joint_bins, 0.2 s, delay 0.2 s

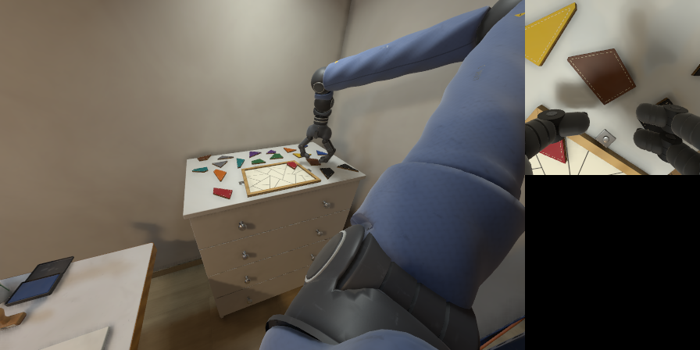R joints 19 126 -36 105 -69 30 -95, 397 -842 41, -1 1 -100, -99 -13 1, 47, tips 0 -36 159, 15 34 160, -15 34 160. Torso joints 545. Base. Head -51 32. Camera 108 -80 433, 54 -66 -53, -78 -63 0

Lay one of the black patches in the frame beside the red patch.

137 131 111 124 132 130 189 80 128 128 128 128 128 128 128 128 128 129 128 128 128 128 128
